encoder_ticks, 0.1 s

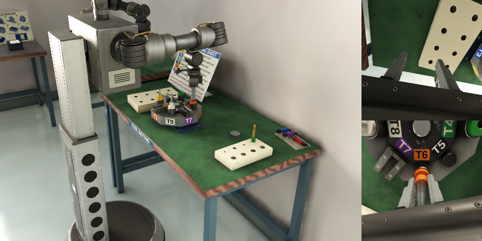R joints 95 5 -112 95 -68 3 34, 490 -49 149, 0 0 -100, 56 83 0, 23. L joints 114 57 -122 118 -74 6 -34, 440 399 232, 0 0 -100, -3 -100 0, 58. Torso joints 814. Base. Camera -513 -1501 889, 48 75 -45, 84 -54 0
3126,2105,776,3131,1269,2077,2431,23,3346,2702,666,3392,1201,2119,1666,58,814,0,0,2048

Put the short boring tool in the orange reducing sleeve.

3116,2103,771,3124,1275,2068,2427,0,3346,2702,665,3392,1202,2119,1666,58,814,0,0,2048
